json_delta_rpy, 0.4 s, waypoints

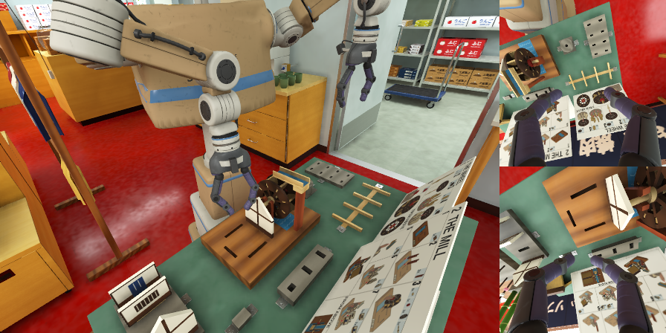R 381 -104 198, 24 -1 -97, 16 99 3, 24, tips 0 -21 146, 0 20 146. L 321 309 362, 0 0 -100, 0 100 0, 66, tips 0 42 146, 0 -41 146. Base. Camera 781 -278 597, -74 39 -55, 49 87 -4

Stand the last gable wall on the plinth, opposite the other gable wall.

{"right": {"position": {"x": 55.3, "y": -102.7, "z": 9.6}, "rotation": {"roll": -2.6, "pitch": 0.5, "yaw": -35.9}, "thumb": {"thumb_x": 0.0, "thumb_y": -0.4, "thumb_z": -0.1}, "index": {"index_x": 0.0, "index_y": 1.0, "index_z": 0.1}}, "left": {"position": {"x": -0.2, "y": 0.4, "z": 0.1}, "grip": 0.53, "thumb": {"thumb_x": 0.0, "thumb_y": -0.1, "thumb_z": 0.0}, "index": {"index_x": 0.0, "index_y": -0.3, "index_z": 0.0}}}
